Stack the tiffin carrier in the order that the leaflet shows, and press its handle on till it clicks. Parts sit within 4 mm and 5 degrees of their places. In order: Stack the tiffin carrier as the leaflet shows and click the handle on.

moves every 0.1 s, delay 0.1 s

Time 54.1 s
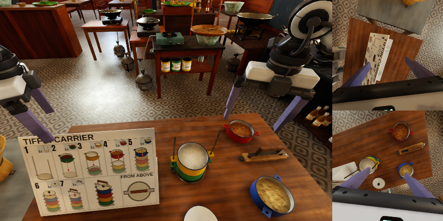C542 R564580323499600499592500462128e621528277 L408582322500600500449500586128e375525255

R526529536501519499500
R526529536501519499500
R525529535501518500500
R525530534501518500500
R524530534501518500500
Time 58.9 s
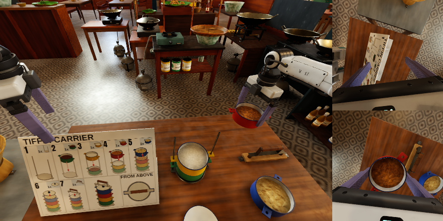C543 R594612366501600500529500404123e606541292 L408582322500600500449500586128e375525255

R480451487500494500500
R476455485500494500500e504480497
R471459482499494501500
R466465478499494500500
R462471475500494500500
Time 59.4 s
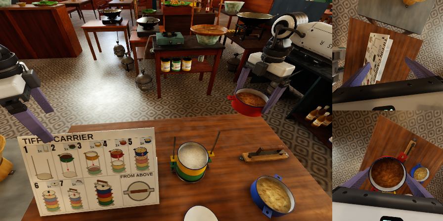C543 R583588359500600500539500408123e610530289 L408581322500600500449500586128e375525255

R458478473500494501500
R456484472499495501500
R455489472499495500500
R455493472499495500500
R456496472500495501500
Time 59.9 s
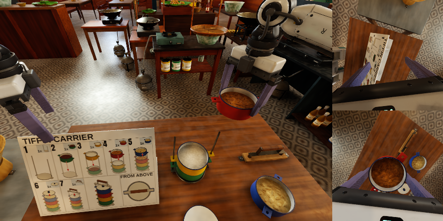C543 R561578344501600501548500412123e609527289 L408581322500600500449500586128e375525255

R456497473500495501500
R458498474499495501500e484494511
R460500475499495501500e483494511
R463503476500496501500e484497510
R466505478500496500500
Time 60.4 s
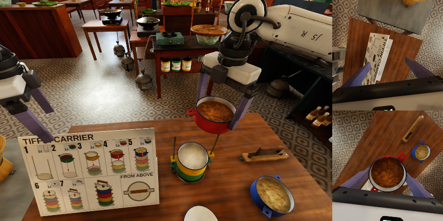C543 R535577328500600500557500418123e602525295 L408581322500600500449500586128e375525255

R476507485500496500500
R487509492
R494508496499499501500
R496505497
R497502498500499500500
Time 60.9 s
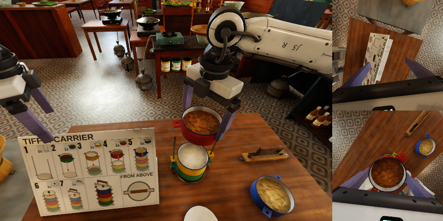C543 R526582322500600500560500420123e596526298 L408581322500600500449500586128e375525255

R498500499
hold
hold
hold
R500508499
R500517499499500500500
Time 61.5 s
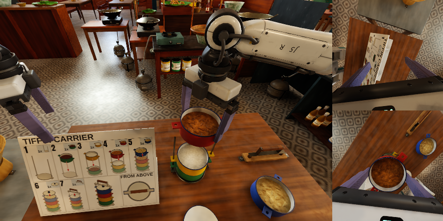C543 R525583322500600500561500421123e596527299 L408581322500600500449500586128e375525255

R500520499
R500519500
R500517500
R500515500
R500513500
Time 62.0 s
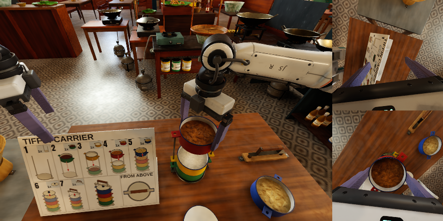C543 R525594321500600499561499421123e596532299 L408581322500600500449500586128e375525255

R500512500
R500515499
R500522499
R500531500
R501536500
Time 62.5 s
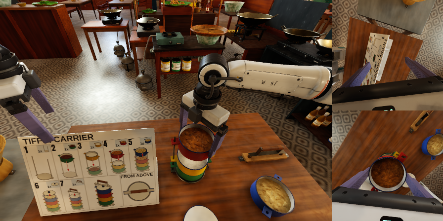C543 R525605321500600499561499421123e597536299 L408581322500600500449500586128e375525255

R500531500e501512499
R500522500e499506500
R500514500
R500509499
R500504500
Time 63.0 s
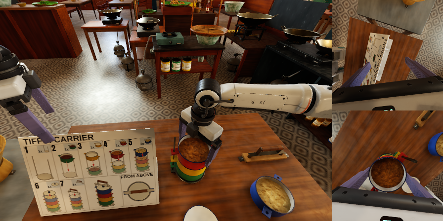C543 R525619321500600499561499421123e596543299 L408582322500600500449500586128e375525255

hold
hold
R500500500500500500510
hold
hold
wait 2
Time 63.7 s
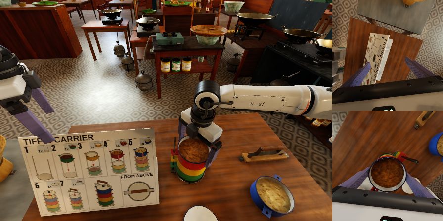C542 R525620321500600499561500421128e596543299 L408582322500600500449500586128e375525255

hold
R500490499
R500478499
R500468500
R500461500
R501455500
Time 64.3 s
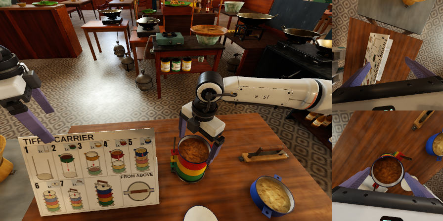C543 R525613321500600500561500421128e597540299 L408582322500600500449500586128e375525255

R505456500499501500500
R522476501500504500500
R540500502500506500500
R548514502499506500500
R548518502499505500500
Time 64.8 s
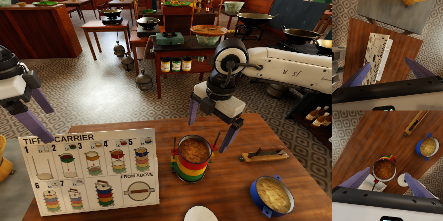C542 R535596322500600500557500418128e605534294 L408582322500600500449500586128e375525255

R547519499500505499500
R547520495500506499500e530503469
R546520491500506500500
R544520486500505500500
R542520480500505499500
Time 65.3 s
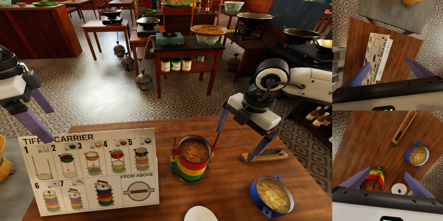C543 R561606320499600499548500412128e622537276 L408582322500600500449500586128e375525255

R539519475500505499500
R537518471500505500500
R535518469500505500500
R533519468500505500500
R531520469500505499500
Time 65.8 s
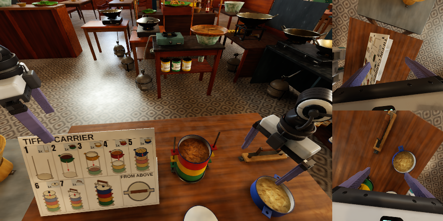C542 R583617306499600500539500408128e634538252 L408581322500600500449500586128e375525255

R528523471500505499500
R524525475499505500500
R515522484499503500500
R506516494500502500500
R502510499
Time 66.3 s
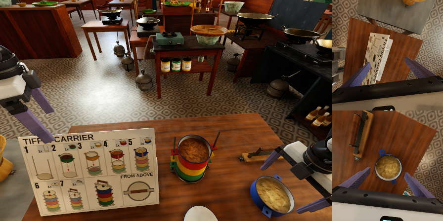C542 R596629292500600500531500405128e637535235 L408581322500600500449500586128e375525255

R501507500
R501505499
hold
hold
hold
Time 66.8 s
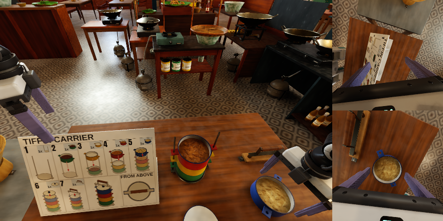C543 R597633291500600500530500405128e637535235 L408581322500600500449500586128e375525255

hold
R499508501
R499517502
R499521501500501499500
R500522500
R500520500
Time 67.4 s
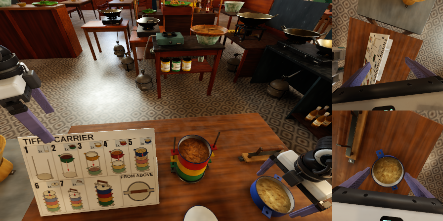C543 R597640292500600500529500404128e637537239 L408581322500600500449500586128e375525255

R500516500
R500509499
R500503500
hold
R500500500500500500472
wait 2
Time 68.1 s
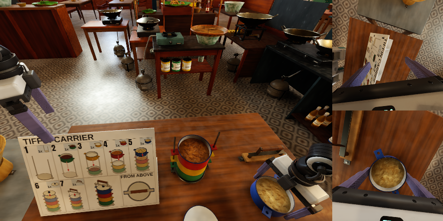C543 R597646292500600500529500404128e636538243 L408581322500600500449500586128e375525255

hold
hold
hold
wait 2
R500489500
R500478500
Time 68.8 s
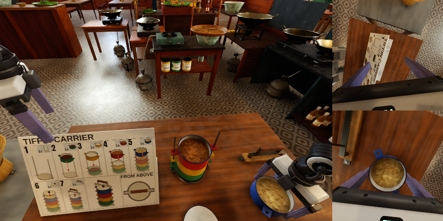C543 R597646291500600500529500404124e636538243 L408581322500600500449500586128e375525255

R499467501500502500500
R498458501500504500500
R497452501500506500500e502497482
R496450501500508500500e502499484
R493450503500508501500e500501491
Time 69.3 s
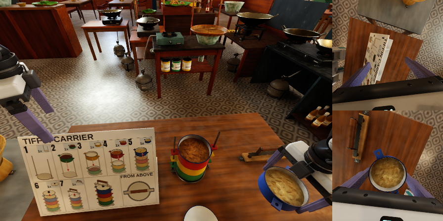C543 R596624292500600500522500403124e637535234 L408581322500600500449500586128e375525255

R490450505500508501500
R487451506500508500500
R483452507500509499500
R478455509500509500500
R474458512500509500500
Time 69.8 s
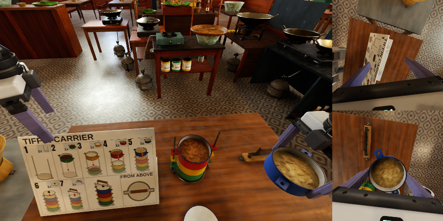C543 R589597295500600500506500400124e637535236 L408581322500600500449500586128e375525255

R469463514500509500500
R463469515500509500500
R459475517501509500500e483490549
R456481519501508501500e478489549
R455487519500508501500e475491547
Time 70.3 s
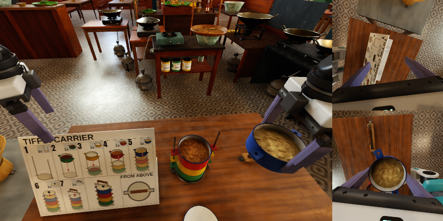C543 R569580303501600500488500401124e631533261 L408581322500600500449500586128e375525255

R454492519500507501500e470491545
R454495519501507500500e467491542
R456496518501507500500e468492536
R458498518501506501500e467493531
R459500517501506501500
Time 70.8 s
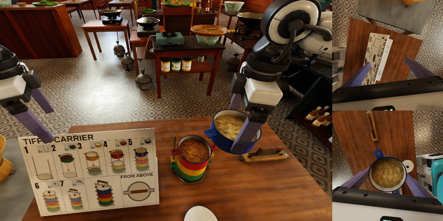C543 R547577312501600499475500403124e614528286 L408582322500600500449500586128e375525255

R461503516501507501500
R465505515501507500500
R477508510500505500500
R488509505500503501500
R494507503501502501500
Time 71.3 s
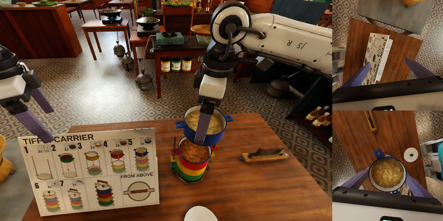C543 R527579320501600499464500407124e597527298 L408581322500600500449500586128e375525255

R496504501
R498502501500501500500
R499500501
hold
hold
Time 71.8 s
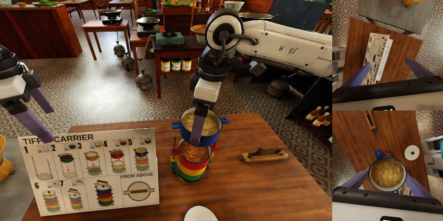C543 R525582322500600500462500408124e596528299 L408581322500600500449500586128e375525255

hold
R500508500
R500516499
R500519499
R500519500
R500517500
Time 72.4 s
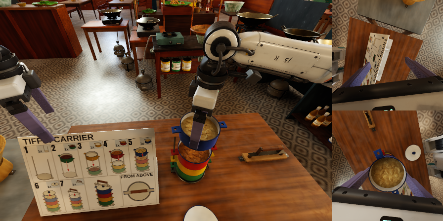C543 R525588321500600500462500408124e596531299 L408581322500600500449500586128e375525255

R500516499
R500513499
R500511500
R500512500
R500515500
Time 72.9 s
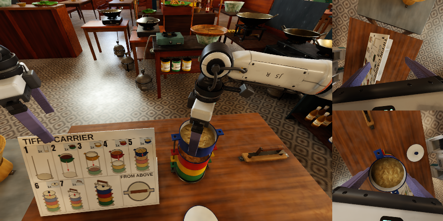C543 R525597321500600500462500408124e597535299 L408581322500600500449500586128e375525255

R500516500
R500515500
R500512499
R500508499
R500504500
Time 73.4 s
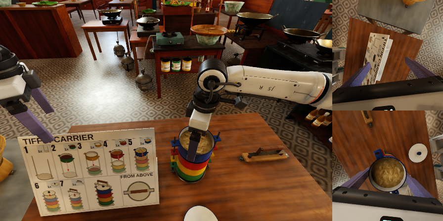C543 R525606321500600500462500408124e597539299 L408581322500600500449500586128e375525255

hold
R500500500500500500500
hold
R500501500500500500510
hold
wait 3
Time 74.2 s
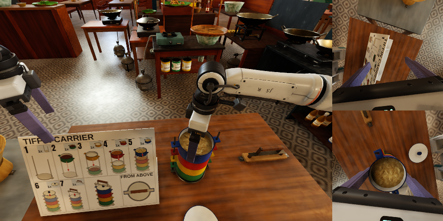C542 R525607321500600499461500408124e597540299 L408581322500600500449500586128e375525255

hold
R500500500
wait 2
R500489500e501491500
R500478500
R500468500
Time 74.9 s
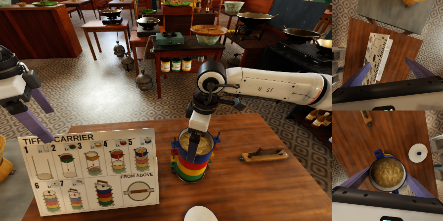C543 R525606321500600500461500408128e597538299 L408581322500600500449500586128e375525255

R500462500
R500465500
R500474500
R500487500
R500496500
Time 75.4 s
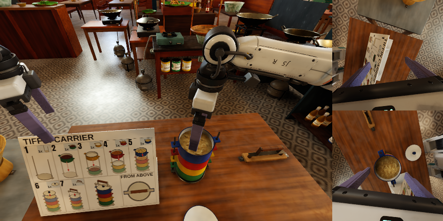C542 R525588321500600500461500408128e596531299 L408582322500600500449500586128e375525255

hold
hold
B499500500
B490500498
B475500496
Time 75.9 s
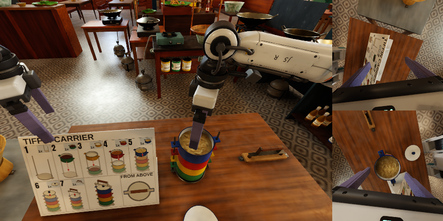C543 R525587321500600499461499408128e596530299 L408582322500600500449500586128e375525255

B462500493
B456500492
B460500493
B473500496
B490500499
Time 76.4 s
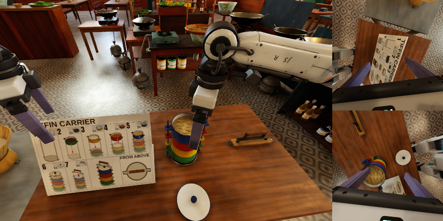C542 R525587322500600500462500408128e595530301 L408581322500600500449500586128e374525257

hold
hold
hold
hold
hold
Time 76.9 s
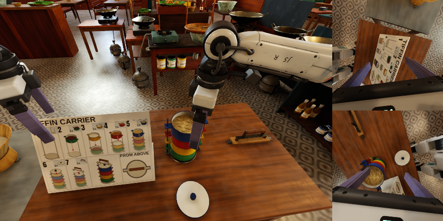C542 R525587321500600500461500408128e596530299 L408581322500600500449500586128e375525255

hold
R500508490500500500488
R500516479500500500467
R499523471
R499528465500500500460
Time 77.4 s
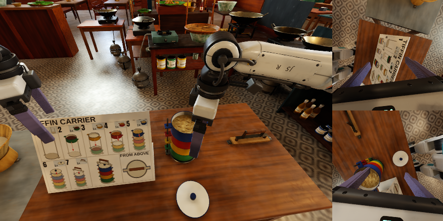C542 R525591317500600500461500408128e597532298 L408582322500600500449500586128e375525255

R499531462500500500460
R499532463500500500468
R499535469
R499539476499500500494
R500541482
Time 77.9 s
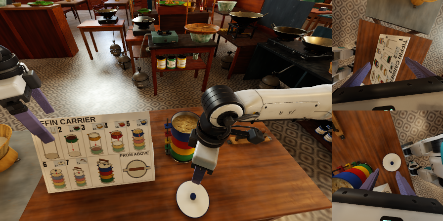C542 R525608298500600500461501408062e599540297 L408582322500600500449500586128e375525255

R500542488500500501497e499520497
R500542492e499518497
R500539495
R500529498
R500518500
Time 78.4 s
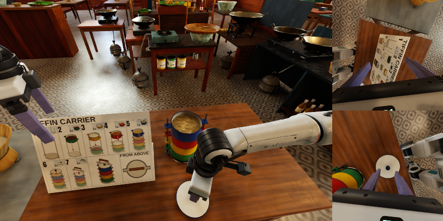C543 R525633291500600500461500408053e599552296 L408581322500600500449500586128e375525255

R500511500
R500507500
R500504500
R500502500
hold
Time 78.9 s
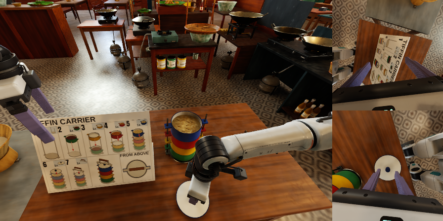C543 R524638291500600500461500408053e598555295 L408581322500600500449500586128e375525255

hold
hold
R500508500
R499515500501500499500
R499519499
R500520500500500500500
